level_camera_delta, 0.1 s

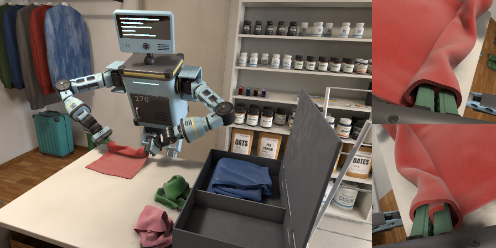R -395 627 1271, 73 62 -28, -56 31 -77, 3. L -223 626 1208, -75 62 21, -1 -33 94, 3. Base. Camera 1467, 1 35 94, 100 -4 0

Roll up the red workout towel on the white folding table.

R498501498513507495497 L500500498513493496497 B500500500
